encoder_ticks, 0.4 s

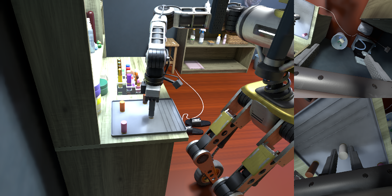R joints 88 28 -105 95 -93 74 -87, 447 -96 38, 0 0 -100, 43 90 0, 27. L joints 134 37 -107 73 -60 110 -143, 460 241 407, 0 0 -100, 0 100 0, 110. Torso joints 336. Base. Camera 680 458 469, -30 -79 -53, -94 33 5
3051,2365,853,3125,988,2891,1055,27,3568,2469,836,2881,1367,3299,416,110,336,0,0,2048

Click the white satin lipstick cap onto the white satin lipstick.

3064,2369,861,3134,999,2905,1056,9,3568,2469,836,2882,1367,3299,416,110,336,0,0,2048
